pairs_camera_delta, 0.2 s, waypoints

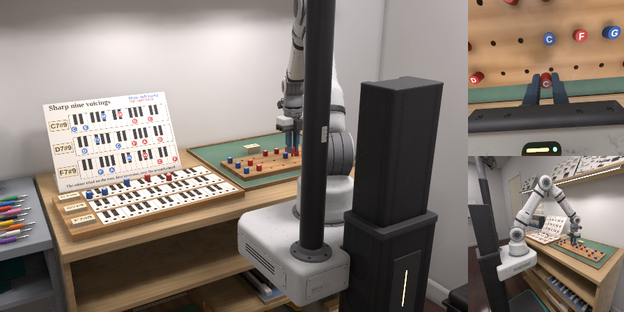R 207 -26 1612, 2 95 32, 88 -17 44, 17. Base. Camera 586, -2 -94 -33

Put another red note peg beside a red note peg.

position x=-38 y=-9 z=-15 rotation rx=-0.1 ry=-0.1 rz=+0.0 grip=-17 | base forward=+0 left=+0 turn_left=+0.0
